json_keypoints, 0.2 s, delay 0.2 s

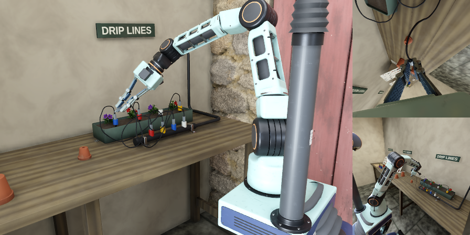R 602 70 219, 41 57 -72, -76 -22 -61, 12. Base. Camera -280 740 471, 65 -71 -27, -75 -67 -2
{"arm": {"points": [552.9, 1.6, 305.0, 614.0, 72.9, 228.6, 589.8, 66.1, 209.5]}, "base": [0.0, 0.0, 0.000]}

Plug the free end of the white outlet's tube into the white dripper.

{"arm": {"points": [564.8, -65.1, 326.7, 643.6, -18.1, 248.6, 631.6, -26.3, 234.2]}, "base": [0.0, 0.1, 0.000]}
